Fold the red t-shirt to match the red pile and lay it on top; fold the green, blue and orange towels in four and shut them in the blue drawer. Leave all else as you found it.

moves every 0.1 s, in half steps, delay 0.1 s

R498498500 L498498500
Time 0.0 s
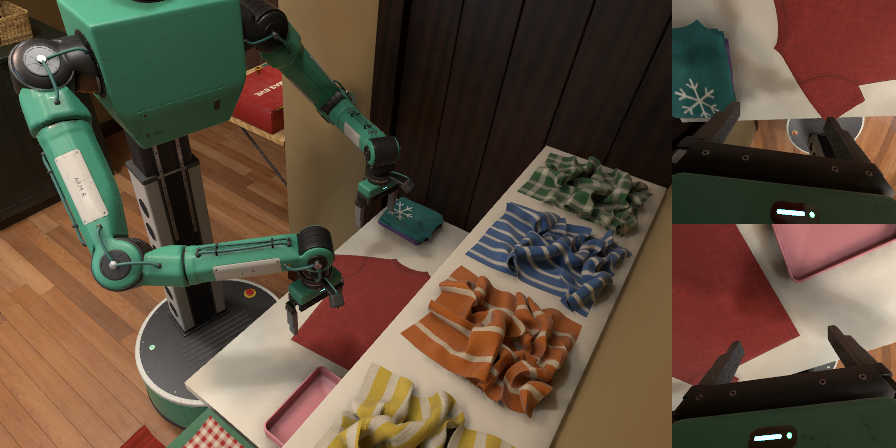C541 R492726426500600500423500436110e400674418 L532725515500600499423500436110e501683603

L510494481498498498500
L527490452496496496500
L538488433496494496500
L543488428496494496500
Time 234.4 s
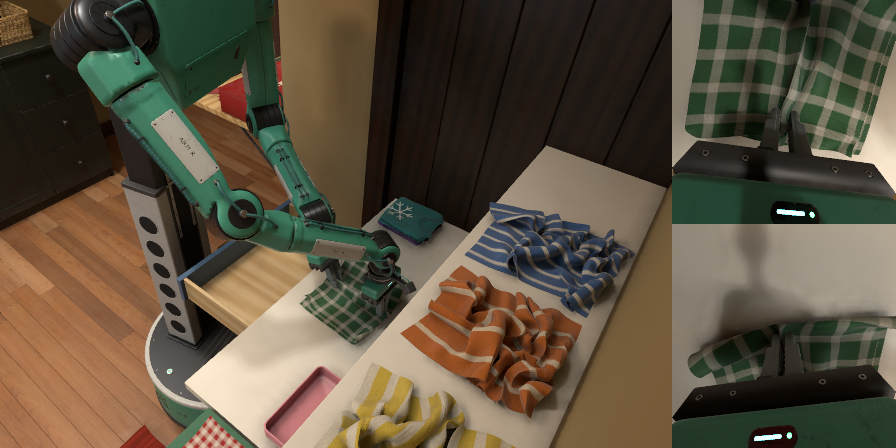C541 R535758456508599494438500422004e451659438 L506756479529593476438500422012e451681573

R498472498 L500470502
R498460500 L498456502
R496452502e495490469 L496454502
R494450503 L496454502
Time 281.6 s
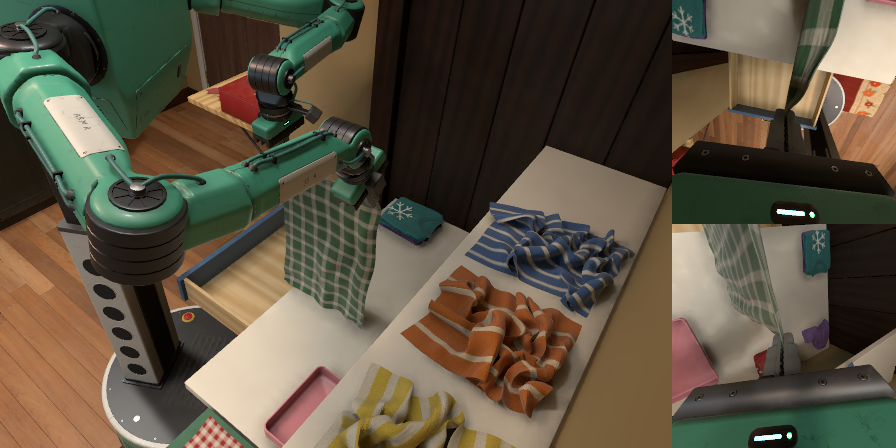C541 R522656444531587539554450568002e446592353 L474660483507599509439511422002e503603565

R521532532 L521532534502500498500
R525532536502500498500 L523534536502500496500
R527536539502500498500 L525536538504500496500
R527536539 L527538539504500496500
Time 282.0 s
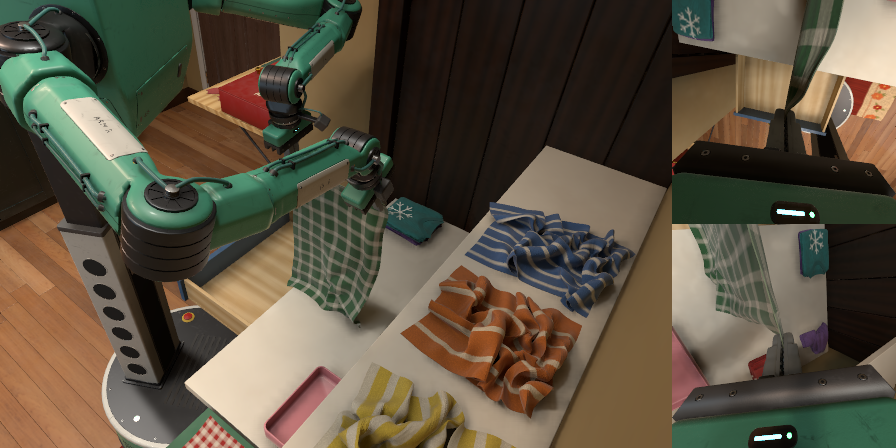C541 R528664451532586540553449567002e452598359 L479668490509599511439514422002e501605572

R527540539500500498500 L529540539504500496500
R528542541 L528544541504500496500e489506533
R530542541502500498500 L528544541505498494500e491500529
R530544541 L528544543507498495500e489506527
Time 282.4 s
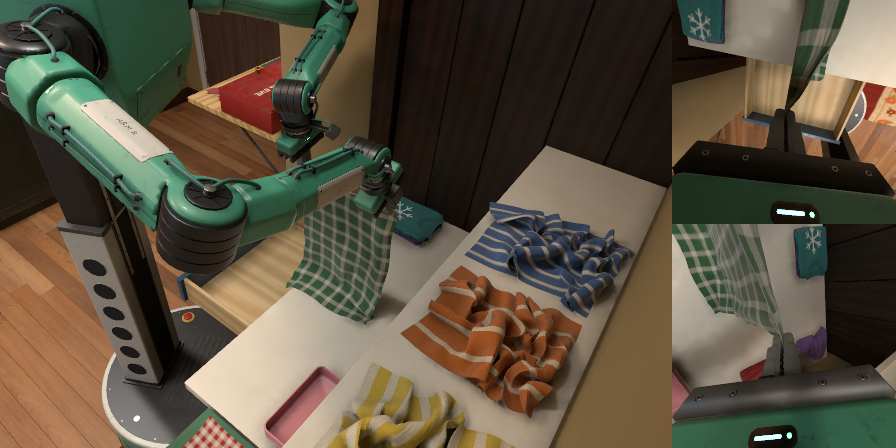C541 R535674460532585541553448567002e459604368 L486677499512598515439519423002e499607580

R528544541 L528546541507500495500e489510527
R529542539500500496500 L528546541507500495500
R529544539 L528544541507500495500
R530546541502500496500 L530546543507500495500
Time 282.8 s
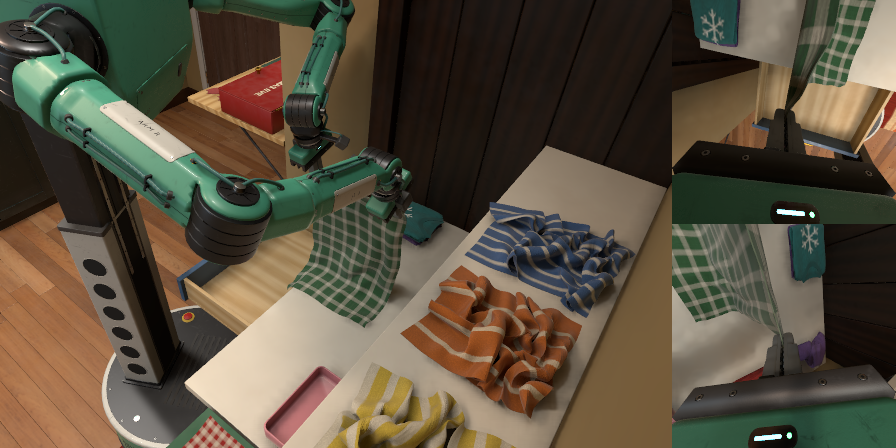C541 R542684469533585542552447567002e465610379 L493688508515597520440525424002e497609586

R530546543 L530548543507500495500
R530546543502502496500 L530548543507500495500
R530548543504502496500e518532564 L530548543507500495500
R529546539504500496500 L528548541507500495500
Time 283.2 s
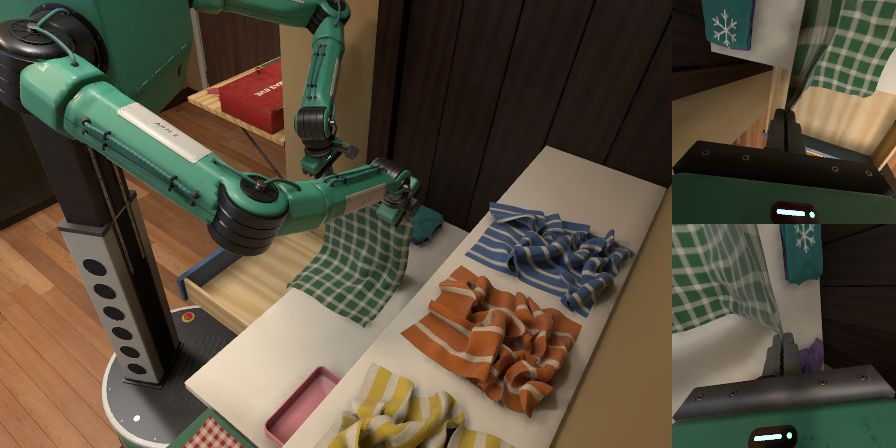C541 R549696479534583544552444565002e469618392 L500699517519595524441531426002e494612590

R527544537502500496500 L527544537507500495500
R523540530 L521540532505500494500e496508504
R518536526 L517538528504500496500
R516532522 L516534522504500496500
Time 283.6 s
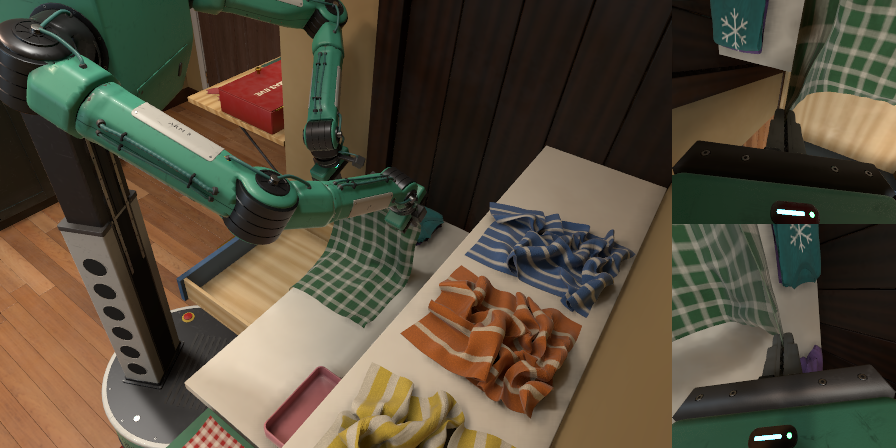C541 R555705486535582545551443564002e470624404 L506709524522593528442536427002e493614592

R510528517 L510528517
R505514509 L505514509
L500502502
R496498498
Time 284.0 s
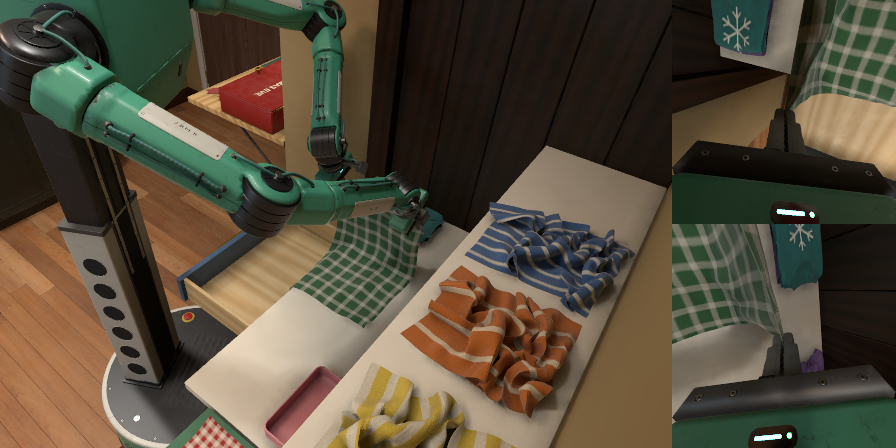C541 R557709489536582545551443564002e470627410 L508713527523593529442537427002e492616592

hold
hold
hold
R496496498 L496498498
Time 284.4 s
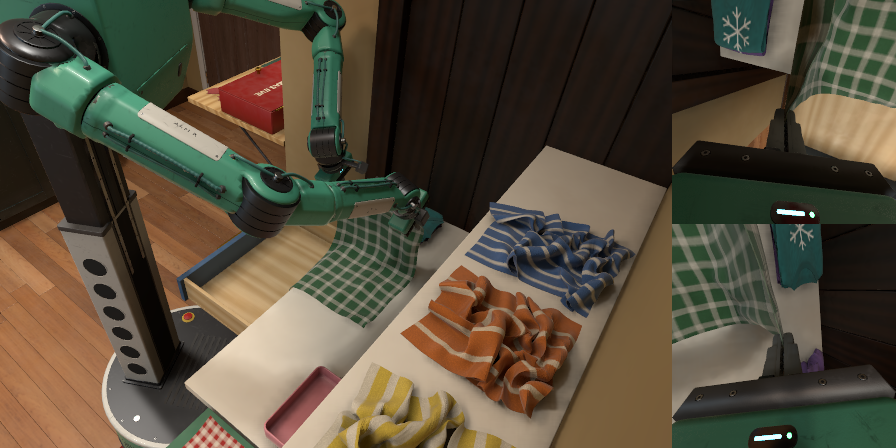C541 R557710488536582545551443564002e470627410 L508713527523593529442537427002e492616592

R496496496 L496496496
R496496496
hold
hold
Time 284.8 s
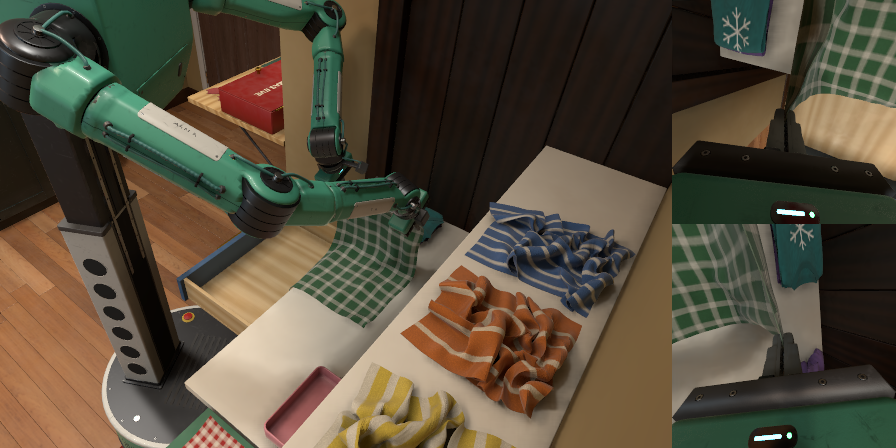C541 R557709488536582545551443564002e470627409 L508713526523593529442537427002e492616592

hold
hold
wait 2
R485502485502500498500 L487504485504498496500
R475508472504500496500 L477508472507498495500
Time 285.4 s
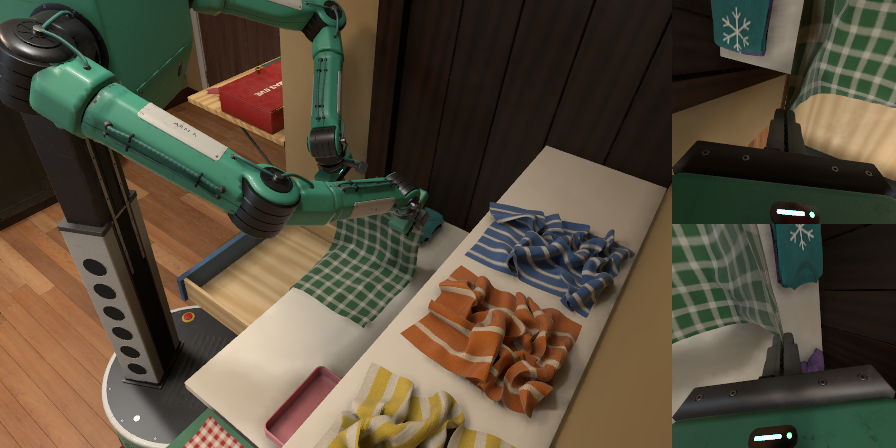C541 R556709488536582545551443564002e470627408 L508713526523593529442537427002e492617590

R469514461504500496500 L469512465509500495500
R469516461504500496500 L469514463509502495500
R467520463504500496500e479512464 L469518465509500493500e507524446
R465524465504500496500e477512464 L469522467509500493500
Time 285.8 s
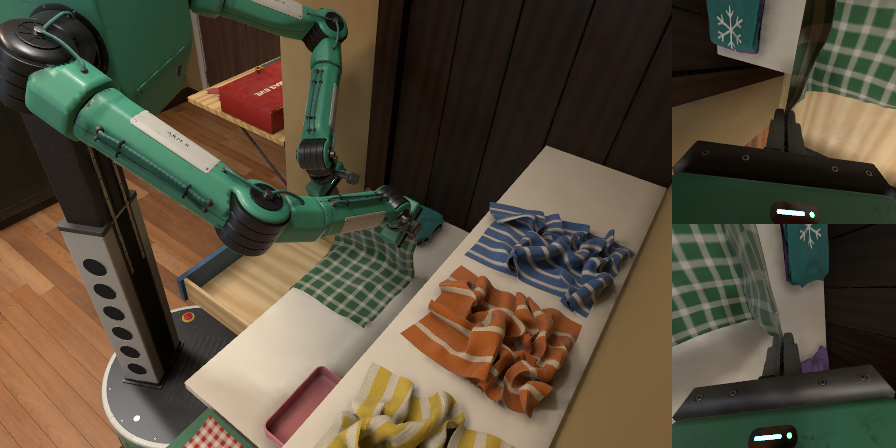C541 R550713480538580547550439562002e465630398 L502716519527590534444544430002e493622580

R465528463504500496500e473518465 L467526463507500495500
R466532459504498496500e471522467 L466530461507500495500
R464536456504500496500 L466534461509500495500
R464538458504500496500 L466536459509500495500
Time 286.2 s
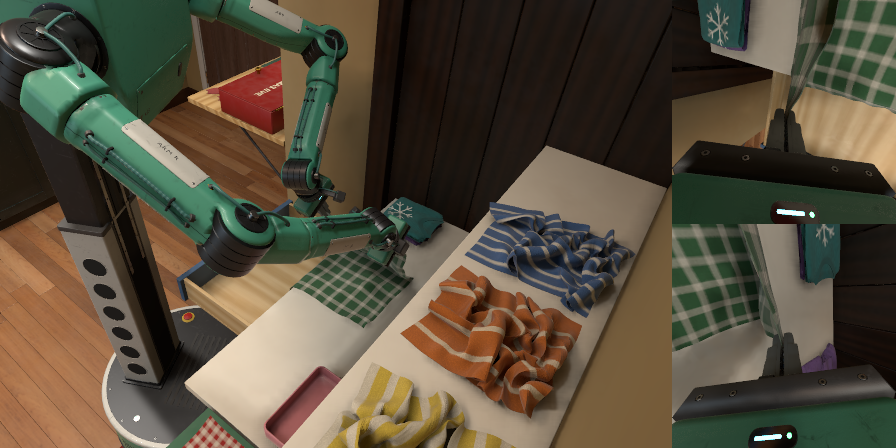C541 R543720471539577550548436561002e458634389 L495723511531587539446550432002e492630567

R466540461504500496500 L466538461507500495500
R467540465504500496500 L467538463507500495500
R467542465502500496500 L467540465507500493500
R469544467502500496500 L469542467507500493500
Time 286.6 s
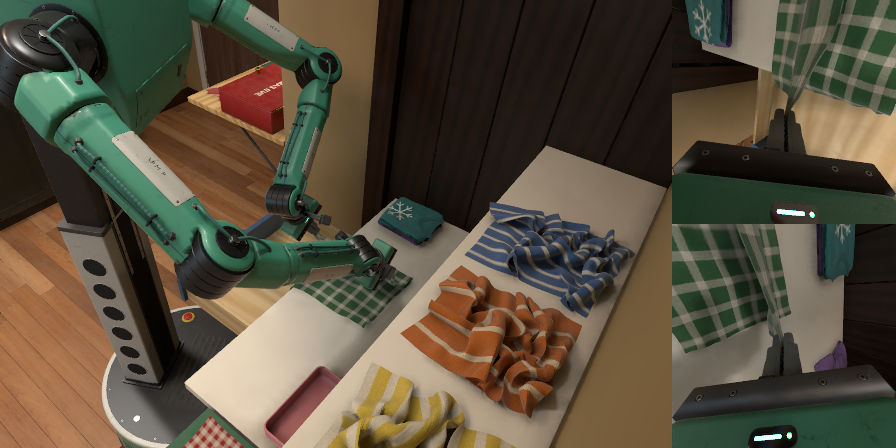C541 R535731462541574552546433558002e451639384 L487733501535582545449557435002e487640554

R469548467504500496500 L469544467507500495500e472534439
R471546469504500496500 L471544467507500495500e470532439
R473550469504500496500 L471546469507500495500e463534440
R473552471505500494500 L471546471507502495500
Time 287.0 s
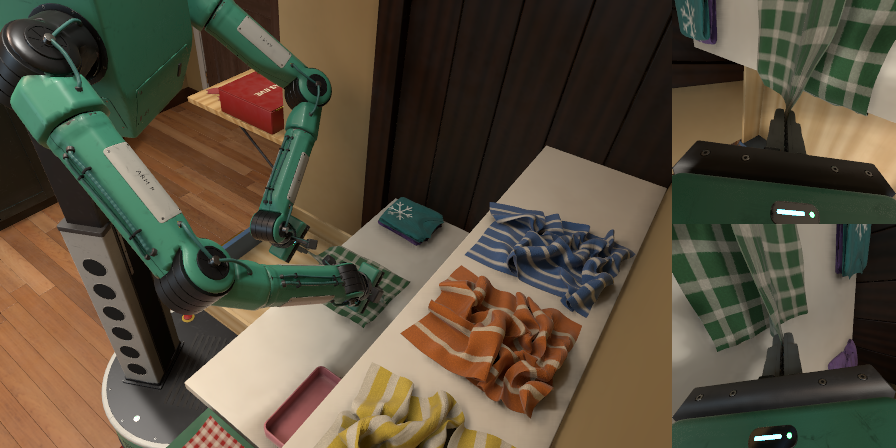C541 R530741455543572554545431557002e441649384 L482742494538579549452562438002e480648541

R476546478505502494500 L476542476507502495500
R482540482 L480538480507500495500
R487532487502500496500 L485530487507500495500
R491524491502500496500 L489522491507500495500
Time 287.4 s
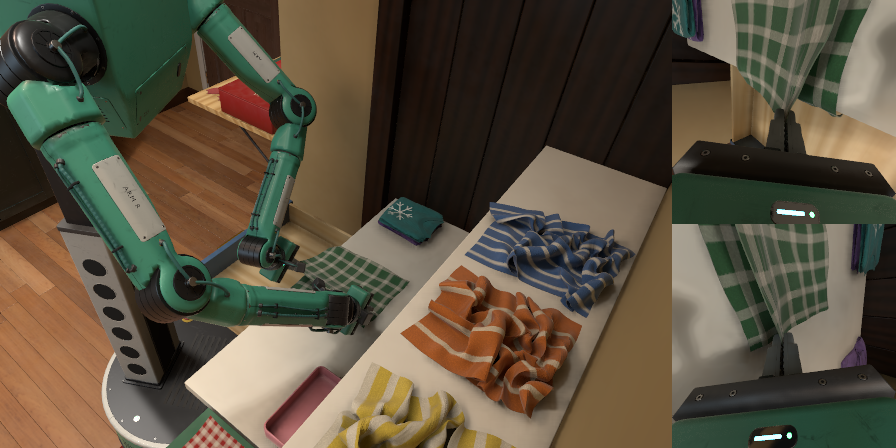C541 R525751450545570556543428554002e432658388 L477751489541574553454567442002e471654531

R492514495502500496500 L492512495
hold
hold
R500496504
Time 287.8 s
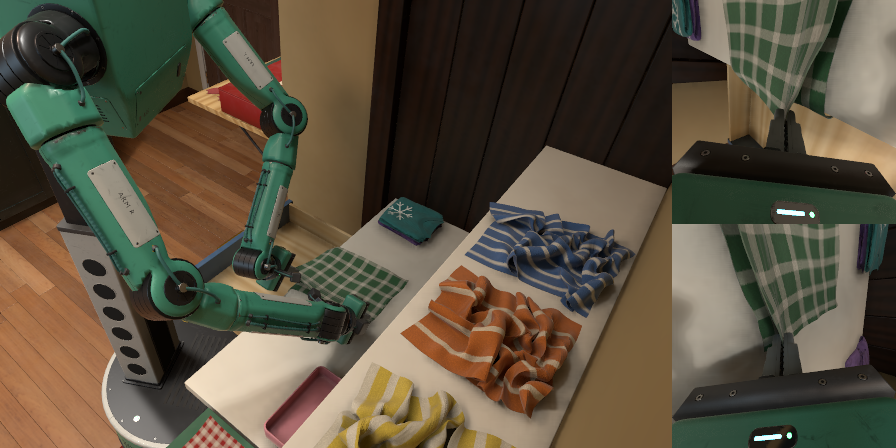C541 R524754449546568557542426553002e430660390 L476754487543572554455569443002e469655528

hold
hold
R500496504 L498498504
hold
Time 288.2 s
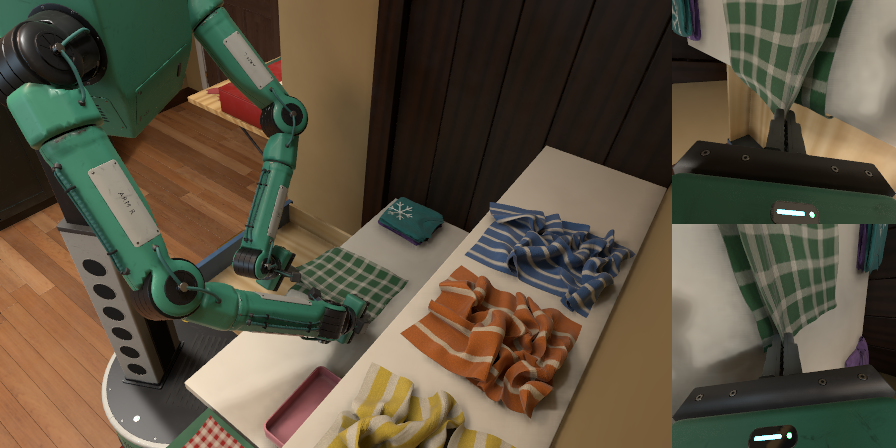C541 R524754449546568557542427553002e430660390 L476754488543572554455569443002e469655529

hold
hold
hold
R498494502500500500514 L498496502500500500514
R498490502 L498492502
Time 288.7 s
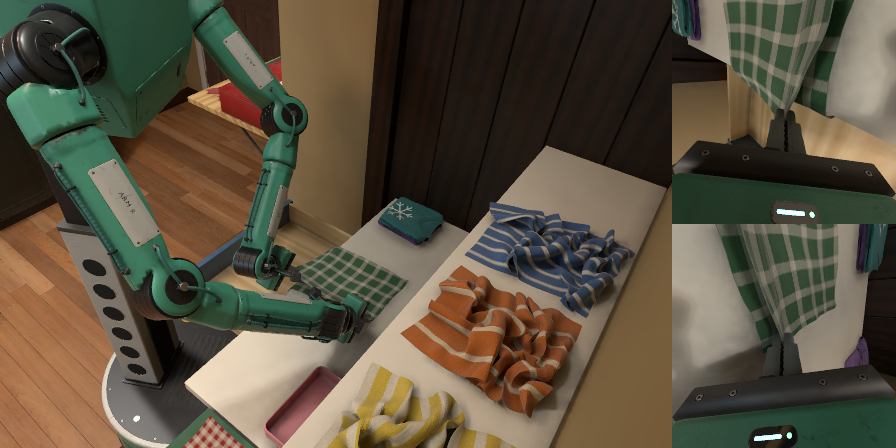C541 R524754449546568557542427553011e430660390 L476754488543572554455569443007e469655529

R498490500 L498492500
R496490500 L496492498
R491490491498500502500e506486482 L491492491
R484488482496500504500e507478469 L483490484498500502500
